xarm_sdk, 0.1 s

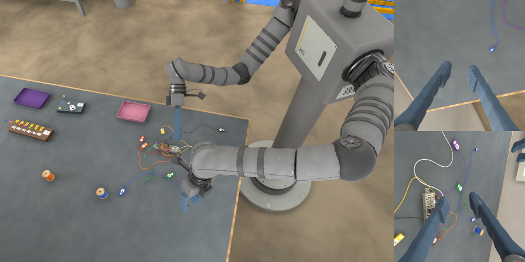R 640 40 116, 27 69 -67, 15 66 74, 36. L 676 322 131, 25 9 -96, -89 -37 -27, 30. Camera 730 610 1016, -16 -52 -84, -95 31 -2
right.set_servo_cartesian([640.4, 40.2, 115.8, 132.2, 4.1, 162.8])
right.set_gripper_position(247)
left.set_servo_cartesian([675.6, 322.1, 131.2, -164.6, -0.7, -67.9])
left.set_gripper_position(204)

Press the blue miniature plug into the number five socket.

right.set_servo_cartesian([640.2, 66.7, 112.2, 129.2, -12.6, 150.9])
left.set_servo_cartesian([684.8, 339.9, 151.4, -157.1, -12.4, -51.7])
